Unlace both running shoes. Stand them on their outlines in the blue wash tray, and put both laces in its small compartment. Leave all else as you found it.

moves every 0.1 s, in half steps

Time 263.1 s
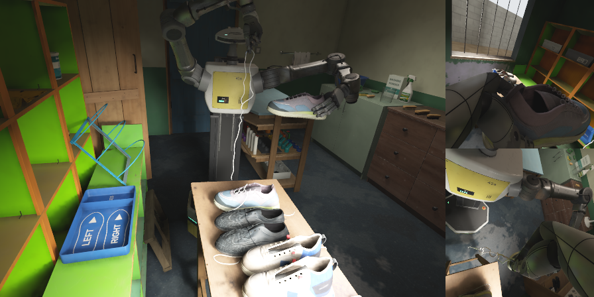C525 R532520552495587452560541568000t518547634i518557636m507549568r489547560e446500555 L609578533420559508511502599066t511495634i526413636m507412635r489409631e666539639

Rt505540476 Lt500448487i498530493
Rt505540476 Lt499448487
Rt505540476 Lt499448487
Rt505540476 Lt499448487
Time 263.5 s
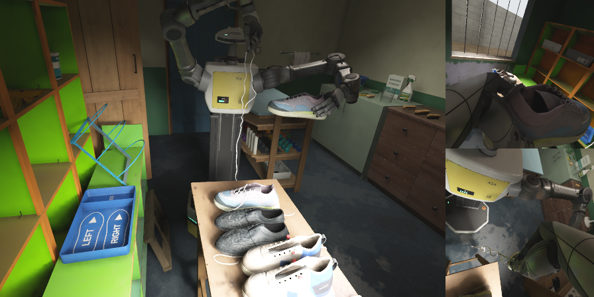C525 R532520552495587452560541568000t518547634i518557636m507549568r489547560e446500555 L609578533420559508511502599066t511495634i527413636m507412635r489409631e666539639

Rt505540476 Lt499448487
Rt505540476 Lt499448487
Rt505540476 Lt499448487
Rt505540476 Lt499448487
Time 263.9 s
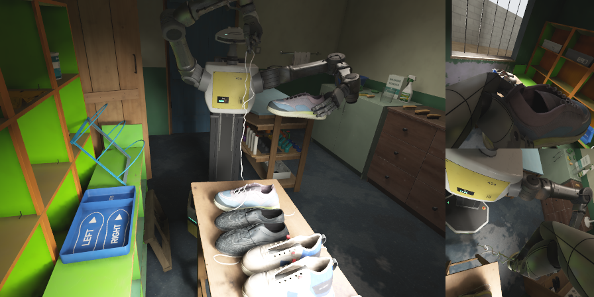C525 R532520552495587452560541568000t518547634i518557636m507549568r489547560e446500555 L609578533420559508511502599066t511495634i527413636m507412635r489409631e666539639

Rt505540476 Lt499448487
Rt505540476 Lt499448487
Rt505540476 Lt499448487
Rt505540476 Lt499448487
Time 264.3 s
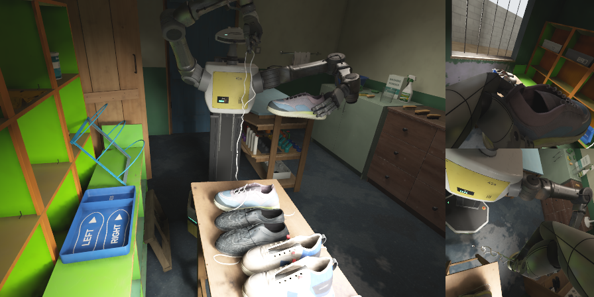C525 R532520552495587452560541568000t518547634i518557636m507549568r489547560e446500555 L609578533420559508511502599066t511495634i527413636m507412635r489409631e666539639

Rt505540476 Lt499448487
Rt505540476 Lt498448487
Rt505540476 Lt498448487
Rt505540476 Lt498448487
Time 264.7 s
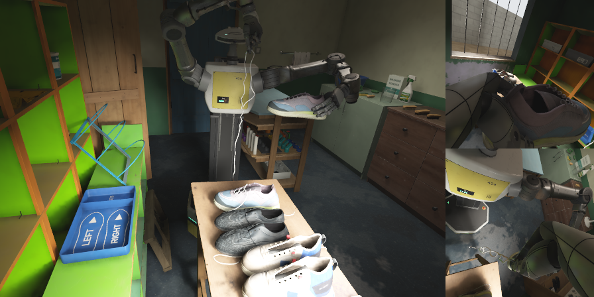C525 R532520552495587452560541568000t518547634i518557636m507549568r489547560e446500555 L609578533420559508511502599066t511495634i527413636m507412635r489409631e666539639

Rt505540476 Lt498448487
Rt505540476 Lt498448487
Rt505540476 Lt498448487m500518496
Rt505540476 Lt498448487
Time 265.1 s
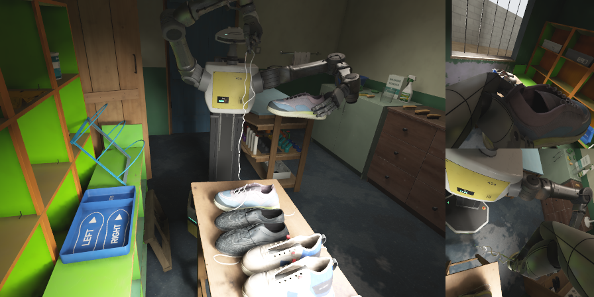C525 R532520552495587452560541568000t518547634i518557636m507549568r489547560e446500555 L609578533420559508511502599066t511495634i527413636m508412635r489409631e666539639

Rt505540476 Lt498448487
Rt505540476 Lt498448487
Rt505540476 Lt498448487
Rt505540476 Lt498448487
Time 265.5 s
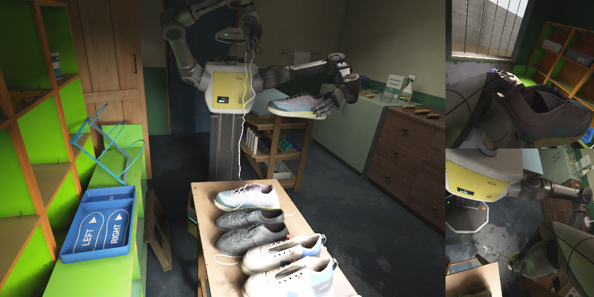C525 R532520552495587452560541568000t518547634i518557636m507549568r489547560e446500555 L609578533420559508511502599066t511495634i527413636m508412635r489409631e666539639

Rt505540476 Lt498448487
Rt505540476 Lt498448487
Rt505540476 Lt498448487
Rt505540476 Lt498448487
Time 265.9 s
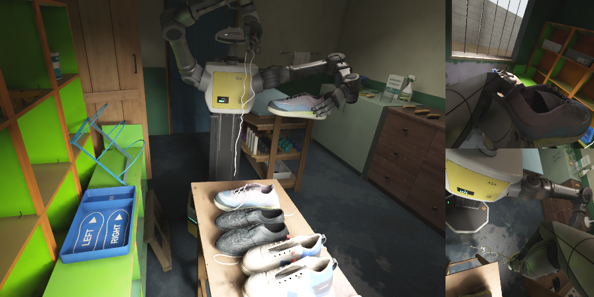C525 R532520552495587452560541568000t518547634i518557636m507549568r489547560e446500555 L609578533420559508511502599066t511495634i527413636m508412635r489409631e666539639

Rt505540476 Lt498448487
Rt505540476 Lt498448487 B501501497
Rt505540476 Lt498448487 B502502490
Rt505540476 Lt498448487 B504504482
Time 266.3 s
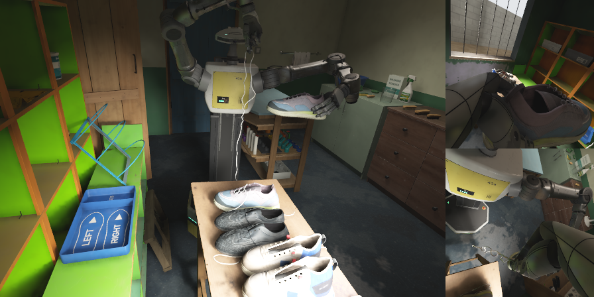C525 R531520552494587452561541568000t518547634i518557636m507549568r489547560e445500556 L608578532420559509512502599066t511495634i527413636m508412635r489409631e666539637

Rt505540476 Lt498448487 B506505475
Rt505540476 Lt498448487 B509507468
Rt505540476 Lt498448487 B510508461
Rt505540476 Lt498448487 B512510453
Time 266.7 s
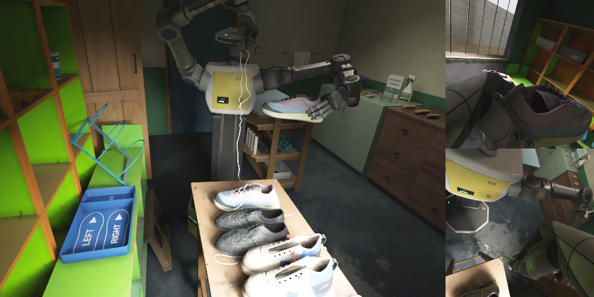C525 R525520547490587452567541562000t518547634i518557636m507549568r489547560e440500559 L600578521421559516521502598066t511495634i527413636m508412635r489409631e667539620

Rt505540476 Lt498448487 B514511447
Rt505540476 Lt498448487 B516513441
Rt505540476 Lt498448487 B517514435
Rt505540476 Lt498448487 B518514430
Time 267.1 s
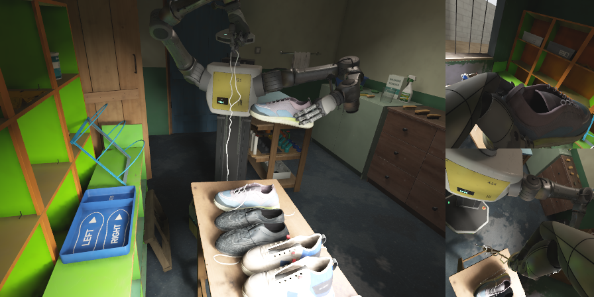C525 R512520541482587455576541550000t518547634i518557636m507549568r489547560e430500567 L582578502425559529537502593066t511495634i527413636m508412635r489409631e665539589

Rt505540476 Lt498448487 B519515426
Rt505540476 Lt498448487 B520516422
Rt505540476 Lt498448487 B521517419
Rt505540476 Lt498448487 B522517416
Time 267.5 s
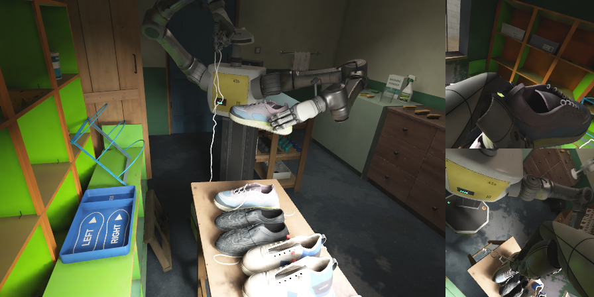C525 R494520536473587460585541532000t518547634i518557636m507549568r489547560e420500579 L553578483433559545557502582066t511495634i527413636m508412635r489409631e653539549

Rt505540476 Lt498448487 B523517414
Rt505540476 Lt498448487 B523517413
Rt505540476 Lt498448487 B523518412
Rt505540476 Lt498448487 B523518412
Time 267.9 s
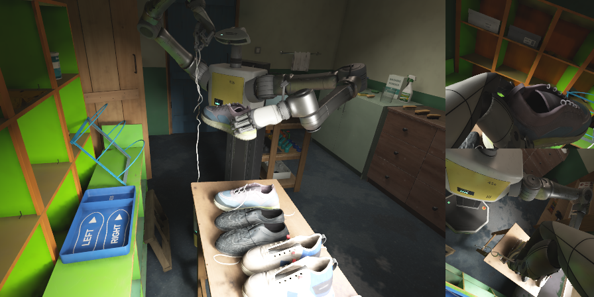C525 R473520535464587468591541510000t518547634i518557636m507549568r489547560e412500596 L517578468446559561576501565066t511495634i527413636m508412635r489409631e630539508

Rt505540476 Lt498448487 B523518413
Rt505540476 Lt498448487 B523517415
Rt505540476 Lt498448487 B522516418
Rt505540476 Lt498448487 B521516421
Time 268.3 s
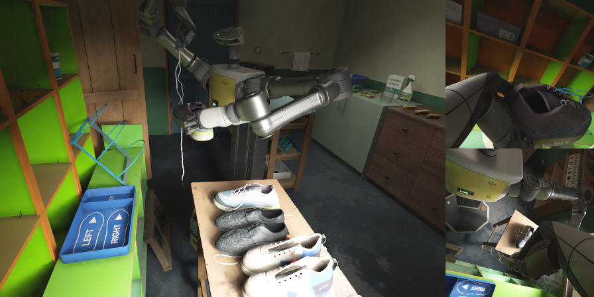C525 R452520539457587478590541487000t518547634i518557636m507549568r489547560e408500613 L479578464463559572589502545066t511495634i527413636m508412635r489409631e599539475

Rt505540476 Lt498448487 B520516424
Rt505540476 Lt498448487 B519515428
Rt505540476 Lt498448487 B517514433
Rt505540476 Lt498448487 B516513438
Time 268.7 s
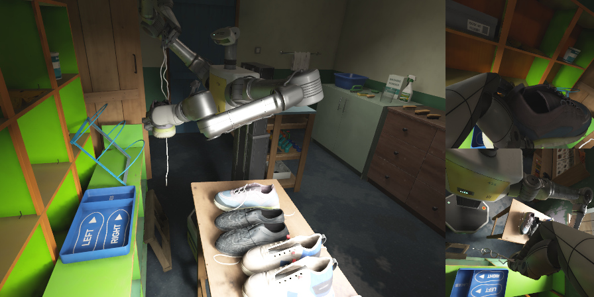C525 R436520547453587487585541469000t518547634i518557636m507549568r489547560e408500629 L446578468479559578597502525066t511495634i527413636m508412635r489409631e566539453

Rt505540476 Lt498448487 B514511444
Rt505540476 Lt498448487r501506499 B513510450
Rt505540476 Lt498448487 B511509457
Rt505540476 Lt498448487 B509508464
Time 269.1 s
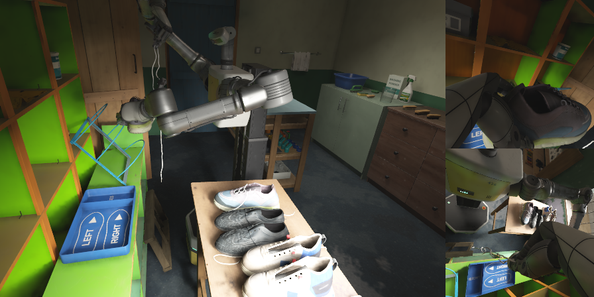C525 R426520555452587494580541456000t518547634i518557636m507549568r489547560e411500639 L424578475491559580599502510066t511495634i527413636m509412635r490409631e540539442

Rt505540476 Lt498448487r500506500 B507506472
Rt505540476 Lt498448487 B505505479
Rt505540476 Lt498448487 B503503487
Rt505540476 Lt498448487
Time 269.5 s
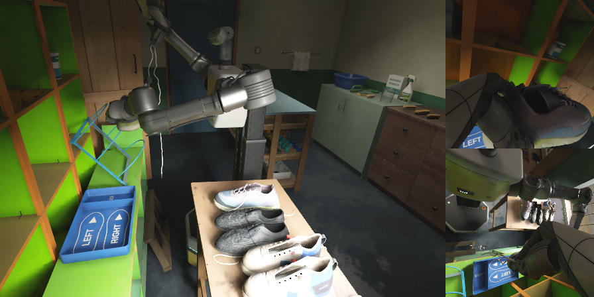C525 R422520558452587498577541451000t518547634i518557636m507549568r489547560e412499644 L415578479496559581600502504066t511495634i527413636m509412635r490409631e529539439

Rt505540476 Lt498448487
Rt505540476 Lt498448487
Rt505540476 Lt498448487
Rt505540476 Lt498448487
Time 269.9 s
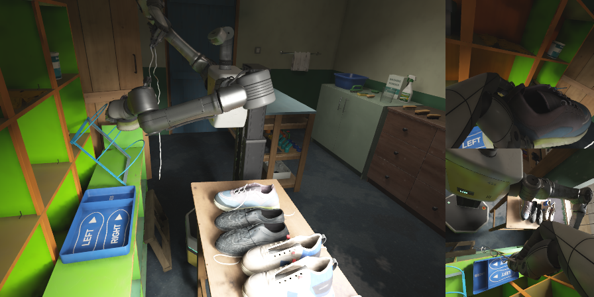C525 R422520558451587498577541451000t518547634i518557636m507549568r489547560e412500644 L415578479496559581600502504066t511495634i527413636m509412635r490409631e529539439

Rt505540476 Lt498448487
Rt505540476 Lt498448487
Rt505540476 Lt498448487
Rt505540476 Lt498448487
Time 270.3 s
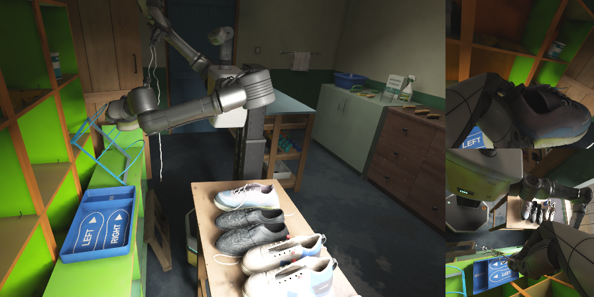C525 R422520558452587498577541451000t518547634i518557636m507549568r489547560e412500644 L415578479496559581600502504066t511495634i527413636m509412635r490409631e529539439

Rt505540476 Lt498448487
Rt505540476 Lt498448487
R497498500t505540476 L500504500t498448487
R486496495499496506500t505540476 L495518496t498448487
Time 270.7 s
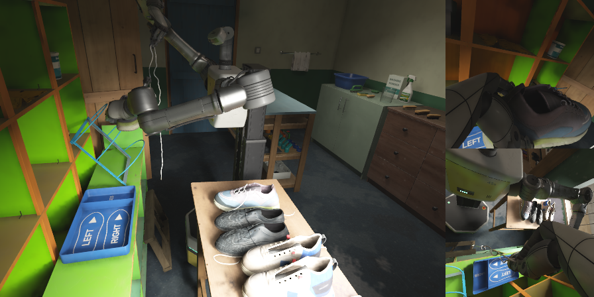C525 R422520558452587498577541451000t518547634i518557636m507549568r489547560e412500644 L415578479496559581600502504066t511495634i527413636m509412635r490409631e528539439

R473494488497494510500t505540476 L491538492500498500500t498448487
R461492482497492512500t505540476 L485558487500496500500t498448487
R449490477498490517500t505540476 L481576482503494500500t498448487i496530493
R438488470499488521500t505540476 L476588478503494500500t498448487
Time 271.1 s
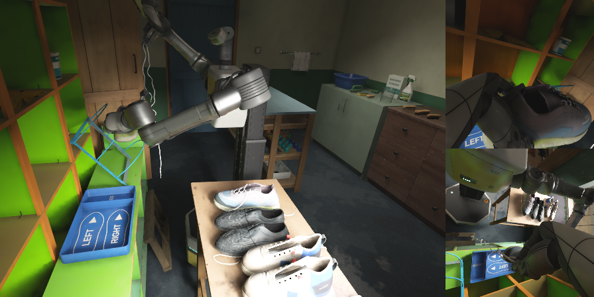C525 R413518554445583494576547455000t518547634i518557636m507549568r489547560e412500640 L412590476494559581600502506066t511495634i527413636m509412635r490409631e523539438

R431488467497486522500t505540476 L474596477500492500500t498448487
R427486465497484525500t505540476 L472600477500492500500t498448487
R425486465495484526500t505540476 L473600478500492500500t498448487
R425486465495484526500t505540476 L473600478498494501500t498448487
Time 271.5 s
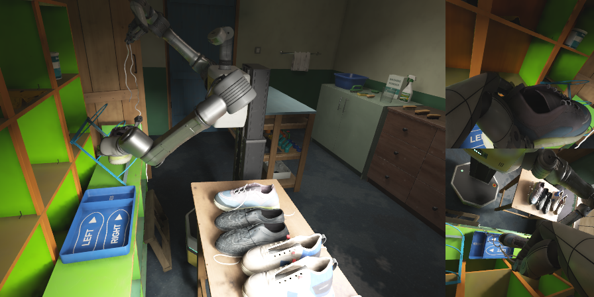C525 R397516545433573486572558462000t518547634i518557636m507549568r489547560e413500634 L405611470491558581599502510066t511495634i527413636m508412635r490409631e511541436

R425486465495484526500t505540476 L474600477498494501500t498448487
R423486463497484528500t505540476 L474600477500492500500t498448487
R423486463497484528500t505540476 L472600477500492500500t498448487
R423486463495484526500t505540476 L472600477501492502500t498448487
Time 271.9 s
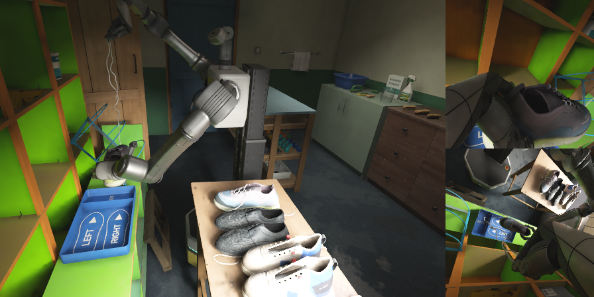C525 R380513537424560476564570468000t518547634i518557636m507549568r489547560e413501627 L399633464487558580599502515066t511495634i527413636m508412635r490409631e498550434

R425486465495484526500t505540476 L472600477501492502500t498448487
R426486467495484526500t505540476 L472598477500492500500t498448487
R434486470496486524500t505540476 L474592480498494501500t498448487
R443488476496488521500t505540476 L478580482498494501500t498448487e446564512
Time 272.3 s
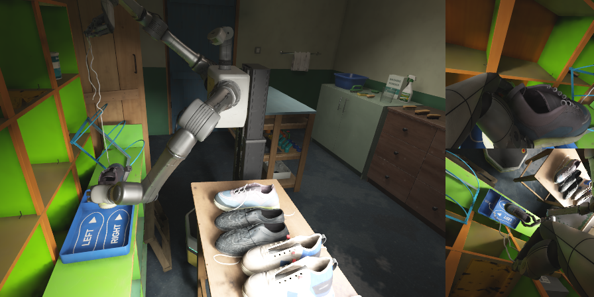C525 R364510528418546466556579473000t518547634i518557636m507549568r489547560e413503621 L393654459484558580598502519066t511495634i527413636m508412635r490409631e487565435

R454490480496490518500t505540476 L482566486t498448487
R466492486498492514500t505540476 L485546491501496502500t498448487
R479494493497496510500t505540476 L491528495501496502500t498448487
Rt505540476 L498510497t498448487
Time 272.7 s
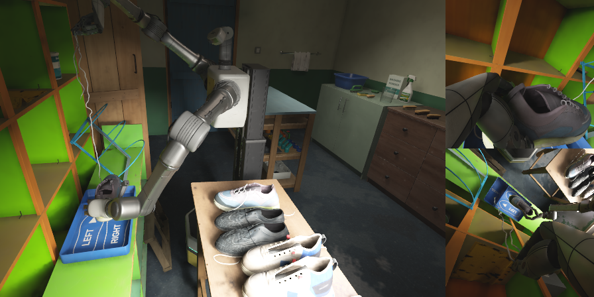C525 R356508524416538461550583475000t518547634i518557636m507549568r489547560e413505617 L390666456481558579598502521066t511495634i527413636m508412635r490409631e480574437

Rt505540476 L501498502t498448487
Rt505540476 Lt498448487
Rt505540476 Lt498448487
Rt505540476 L501496502500500500500t498448487
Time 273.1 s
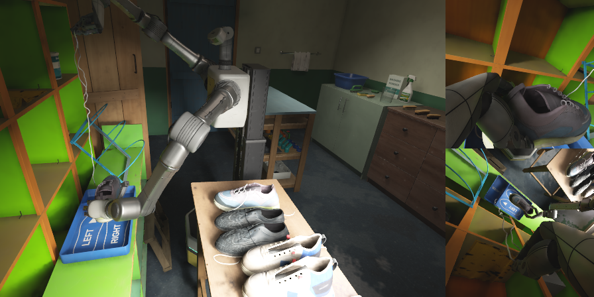C525 R356508524416537461549583474000t518547634i518557636m507549568r489547560e412505617 L390666456481558579598502522066t511495634i527413636m508412635r490409631e480574437

Rt505540476 Lt498448487
Rt505540476 Lt498448487
Rt505540476 Lt498448487
Rt505540476 Lt498448487
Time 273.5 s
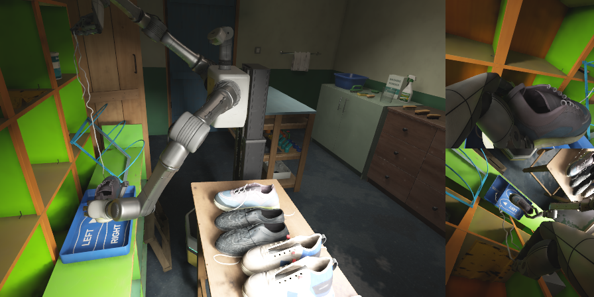C525 R356508524416537461549583474000t518547634i518557636m507549568r489547560e412505617 L390666456481559579598502522066t511495634i527413636m508412635r490409631e480574437

Rt505540476 Lt498448487
Rt505540476 Lt498448487
Rt505540476 Lt498448487
Rt505540476 Lt498448487
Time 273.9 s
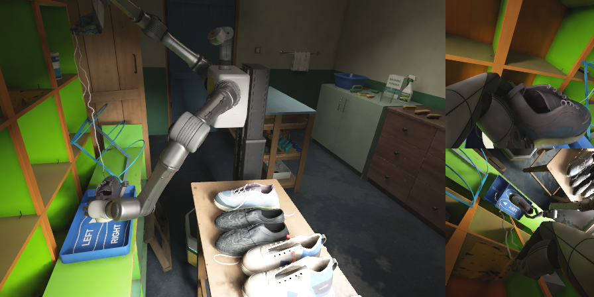C525 R356508524416537461549583474000t518547634i518557636m507549568r489547560e412505617 L390666456481559579598502522066t511495634i527413636m508412635r490409631e480574437

Rt505540476 Lt498448487
Rt505540476 Lt498448487
Rt505540476 Lt498448487
Rt505540476 Lt498448487
